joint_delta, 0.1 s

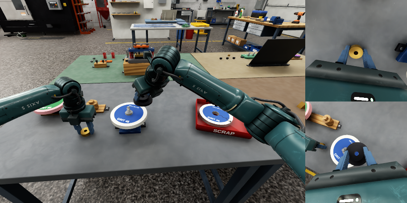R joints 73 19 -60 94 -125 85 31, 564 -1 1019, 49 31 -81, 54 -84 0, 43. L joints 79 42 -85 83 -98 87 37, 530 243 876, 0 0 -100, -7 -100 0, 39. Torso joints 370. Base. Head -4 36. Camera 117 -6 1314, 81 -6 -59, -7 -100 0

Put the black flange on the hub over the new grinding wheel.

R511436480458485492512490 L500500500501499500501461 B500500500 E499500
